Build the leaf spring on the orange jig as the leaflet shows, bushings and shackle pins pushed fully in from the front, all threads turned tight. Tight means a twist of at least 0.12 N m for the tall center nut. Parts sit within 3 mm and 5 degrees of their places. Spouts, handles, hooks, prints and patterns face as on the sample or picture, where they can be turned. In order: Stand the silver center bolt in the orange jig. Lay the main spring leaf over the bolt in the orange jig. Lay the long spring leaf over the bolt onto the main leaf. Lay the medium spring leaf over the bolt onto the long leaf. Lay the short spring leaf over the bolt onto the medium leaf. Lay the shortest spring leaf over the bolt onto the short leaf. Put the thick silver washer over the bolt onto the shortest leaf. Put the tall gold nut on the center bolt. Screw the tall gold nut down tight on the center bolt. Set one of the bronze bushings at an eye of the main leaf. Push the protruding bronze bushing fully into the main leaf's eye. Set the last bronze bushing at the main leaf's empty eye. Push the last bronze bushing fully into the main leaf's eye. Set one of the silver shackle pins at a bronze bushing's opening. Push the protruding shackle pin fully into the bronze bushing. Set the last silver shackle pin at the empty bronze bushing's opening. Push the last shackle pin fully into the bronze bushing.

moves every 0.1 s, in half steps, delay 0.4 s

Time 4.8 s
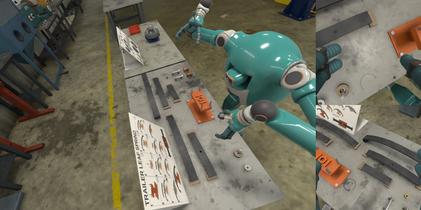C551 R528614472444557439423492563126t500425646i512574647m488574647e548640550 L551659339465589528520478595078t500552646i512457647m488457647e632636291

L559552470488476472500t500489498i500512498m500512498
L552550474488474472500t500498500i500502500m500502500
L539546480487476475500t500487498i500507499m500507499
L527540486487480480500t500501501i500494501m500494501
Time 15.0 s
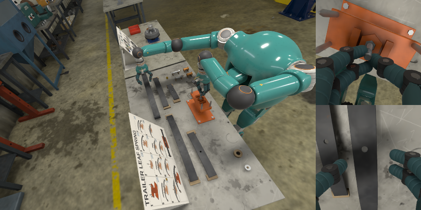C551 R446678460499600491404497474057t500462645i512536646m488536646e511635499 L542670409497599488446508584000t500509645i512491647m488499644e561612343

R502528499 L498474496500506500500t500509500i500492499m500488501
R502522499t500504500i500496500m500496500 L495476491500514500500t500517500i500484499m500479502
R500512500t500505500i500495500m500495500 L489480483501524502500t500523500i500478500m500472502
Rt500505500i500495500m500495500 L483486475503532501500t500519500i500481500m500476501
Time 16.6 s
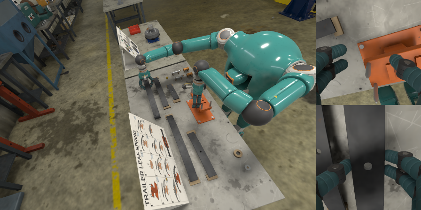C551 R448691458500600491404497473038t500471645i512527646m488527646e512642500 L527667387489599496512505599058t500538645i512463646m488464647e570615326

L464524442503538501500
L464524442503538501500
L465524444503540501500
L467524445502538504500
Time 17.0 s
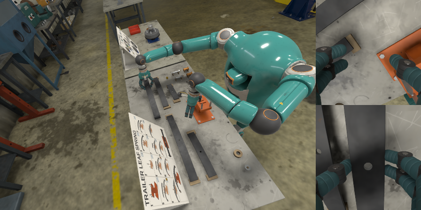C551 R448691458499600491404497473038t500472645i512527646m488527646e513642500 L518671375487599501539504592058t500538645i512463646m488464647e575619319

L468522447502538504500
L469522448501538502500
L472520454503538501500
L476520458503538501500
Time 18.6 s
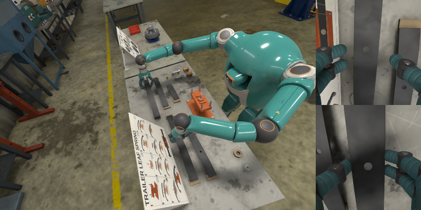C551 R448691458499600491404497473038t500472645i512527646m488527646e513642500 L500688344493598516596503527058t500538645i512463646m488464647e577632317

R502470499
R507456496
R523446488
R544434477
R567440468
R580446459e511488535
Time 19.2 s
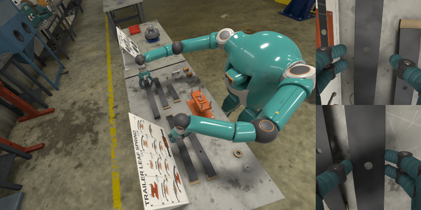C551 R448690458500600491404498473038t500472645i512527647m488527647e512641500 L499688344493599516596503527058t500538645i512463646m488464647e577632317

R589456454e511490530
R592460451e506476524
R593462445e503476514
R594466443e500474504
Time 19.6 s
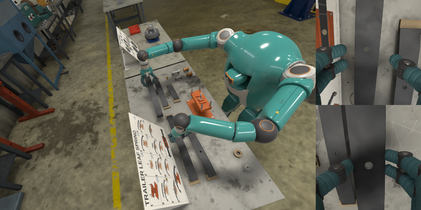C551 R456680454499600491404497473038t500473645i512528647m488528647e513639505 L500688344493599516596503527058t500538645i512463646m488464647e577631317

R592466444e498472496
R592468444500502500500e494480488
R592470442e490488476 L503502501
R591470440e487476471
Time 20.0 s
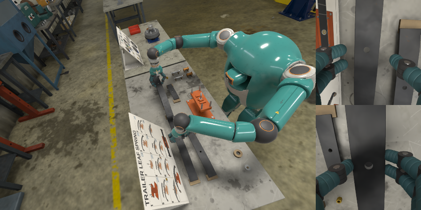C551 R475674444499600491404497473038t500473645i512528647m488528647e515636510 L500688344493599516596503527058t500538645i512463646m488464647e577632317

R591466440e486470464
R592468442e485480454
R591466444e486474451
R584464450e489462452
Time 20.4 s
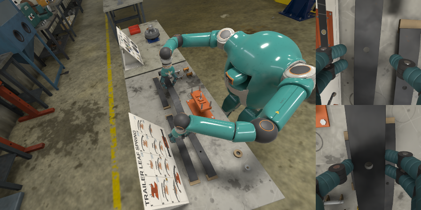C551 R495670433499600492404497474038t500473645i512528647m488528647e514632508 L500689344493599516596503527058t500538645i512463646m488464647e577632317

R573468458e491468455
R560472467e493478456
R540478477e495488469
R525480487e498492483
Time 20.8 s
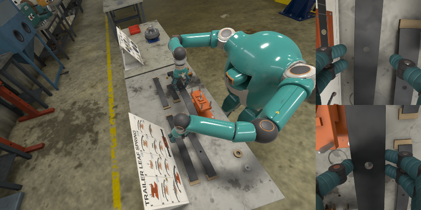C551 R515666421499600492404497474038t500473645i512528647m488528647e511627498 L500688344493599516596503527058t500538645i512463646m488464647e577631317

Re499494494
hold
R500488500
hold
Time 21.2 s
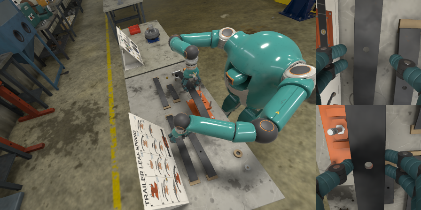C551 R528662414499600492404497474038t500473645i512528647m488527647e509623489 L500688344493598516596503527058t500538645i512463646m488464647e577632317

hold
R503488501
hold
R504488500
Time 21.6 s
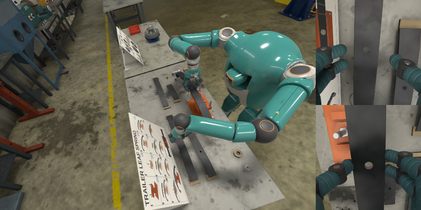C551 R529662413499600492404497474038t500473645i512528647m488528647e509623488 L500688344493599516596503527058t500538645i512463646m488464647e577632317

hold
hold
hold
R510488497
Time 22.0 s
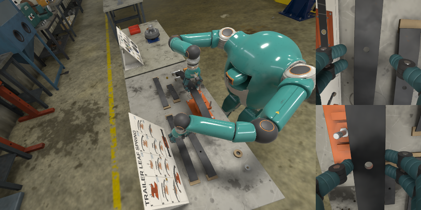C551 R529662413499600492404497474038t500473645i512528647m488528647e509623488 L500688344493598516596503527058t500538645i512463646m488464647e577632317

R520490492
R536494484498500501500
R546496476
R550496474
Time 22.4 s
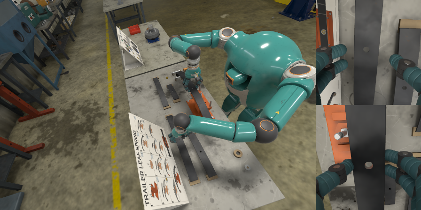C551 R529662413499600492404497474038t500473645i512528647m488528647e509623487 L500688344493598516596503527058t500538645i512463646m488464647e577632317

R544496477499500498500
R531500486e499500480
R515502494e500500491
R504498498e499498498
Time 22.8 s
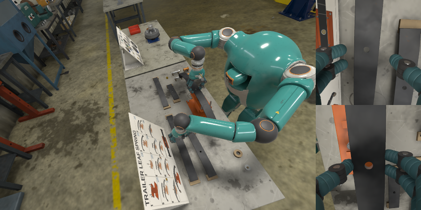C551 R536663410499600491404497474038t500473645i512528647m488528647e509624482 L500688344493599516596503527058t500538645i512463646m488464647e577632317

Re500496500
hold
R503486501
hold
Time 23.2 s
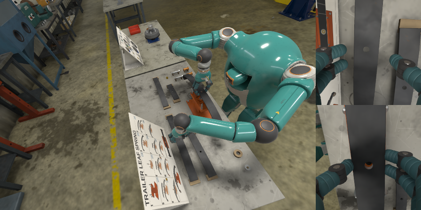C551 R542665407500600491404497474038t500473645i512528647m488528647e509625477 L500688344493598516596503527058t500538645i512463646m488464647e577632317

R502488504501500502500
R500490504504500503500
R500494504
R501498502
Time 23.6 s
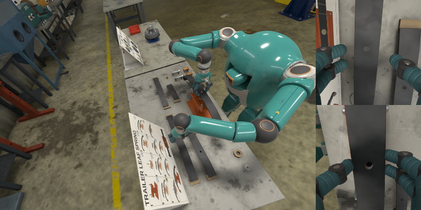C551 R543666406500600491404497474038t500473645i512528647m488528647e509625477 L500688344493598516596503527058t500538645i512463646m488464647e577631317

R500498500
R502496499
R502492499
R503490501
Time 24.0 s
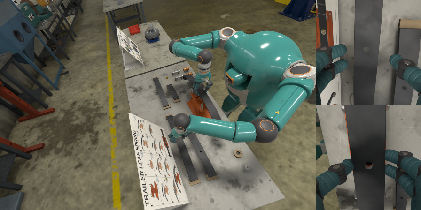C551 R542666407499600493404497474038t500473645i512528647m488528647e509625476 L500688344493598516596503527058t500538645i512463646m488464647e577632317

hold
hold
hold
hold
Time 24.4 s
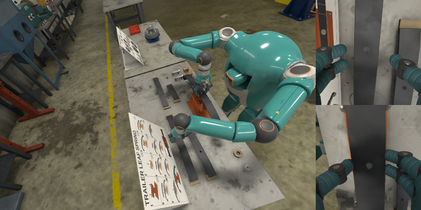C551 R542668407499600493404497474038t500473645i512528647m488528647e509626476 L500688344493598516596503527058t500538645i512463646m488464647e577632317

R500486500
hold
hold
R501488502
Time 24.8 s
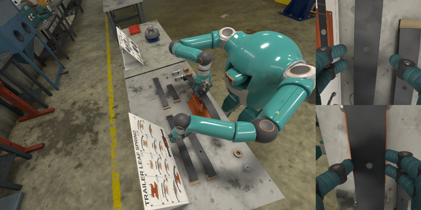C551 R543668407499600493404497474038t500473645i512528647m488528647e509626476 L500688344493598516596503527058t500538645i512463646m488464647e577632317

hold
hold
hold
R500494500 L498512501
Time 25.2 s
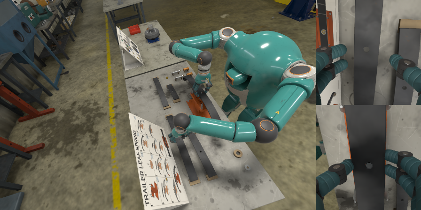C551 R542668407499600493404497474038t500473645i512528647m488528647e509626476 L500688344493598516596503527058t500538645i512463646m488464647e577632317

R500502500 L496524502
R501514502 L495538503
R503520501 L494540501501502502500
R503524501 L498538501
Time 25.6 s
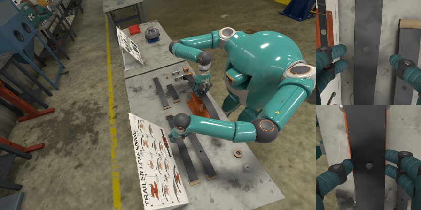C551 R542668407499600493404497474038t500473645i512528647m488528647e509626476 L500688344493598516596503527058t500538645i512463646m488464647e577632317

R502522499 L501526502t500496500i500504500m500504500
R501518502 L500514500t500495500i500505500m500505500
R501514502 Lt500495500i500505500m500505500
R501508502 Lt500495500i500505500m500506500
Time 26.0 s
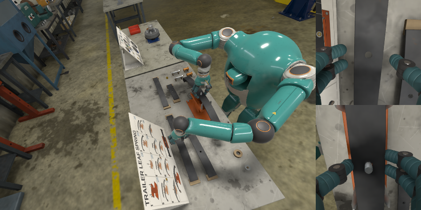C551 R542673407499600493404497474038t500473645i512528647m488528647e509629477 L498696344493598516596503526058t500538645i512463646m488464647e576635318

R502512499t500526490i500479493m500479493 L503498501t500495500i500505500m500506500
R502508499t500509497i500493498m500493498 Lt500495500i500505500m500506500
Rt500499500i500501500m500501500 Lt500501500i500505500m500506500
Rt500498500i500502500m500502500 Lt500495499i500504499m500506498
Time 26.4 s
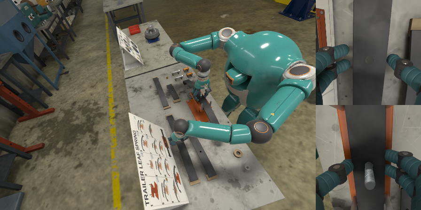C551 R542680407499600493404497474038t500473645i512528647m488528647e509633478 L498699344492598516597503526050t500534645i512467647m488468647e576637319

Rt500497500i500503500m500503500 Lt500481494i500514496m500515495
Rt500496500i500504500m500504500 Lt500468487i500523492m500524491
R501506502t500492501i500506500m500508500 Lt500465484i500526491m500527490
Rt500491501m500508500 Li500526491m500528490
